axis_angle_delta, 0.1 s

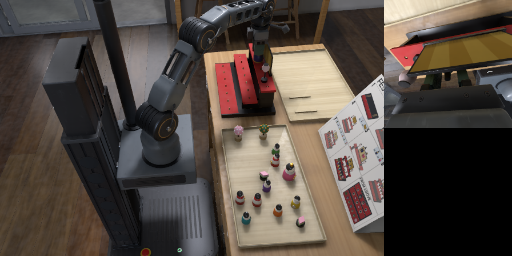R 480 357 180, 0 -1 -100, -4 -100 1, 32. Base. Camera 175 -831 962, 0 70 -72, 100 -6 -6

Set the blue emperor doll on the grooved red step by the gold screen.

position: 0.0 0.0 0.0; rotation: 0.08 0.97 0.24 0.1; gripper: 4.1
base: 0.0 0.0 0.0
